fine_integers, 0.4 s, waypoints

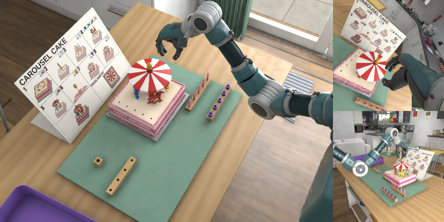R 648 -265 270, 3 2 -100, 100 0 3, 28, tips 15 25 124, 24 69 125, 6 69 125, -10 40 66, -21 40 59. Base. Camera 225 450 1143, 29 -48 -82, -86 -52 0
64818,-26502,26999,22194,22166,545,2820,1522,2540,12414,2351,6854,12528,632,6866,12489,-967,3960,6564,-2131,3982,5924,0,0,0

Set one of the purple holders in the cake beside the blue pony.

52398,-36948,25936,22248,22206,93,2837,1540,2488,12416,2349,6916,12529,618,6949,12491,-969,4048,6574,-2093,3906,5972,-9,8,1
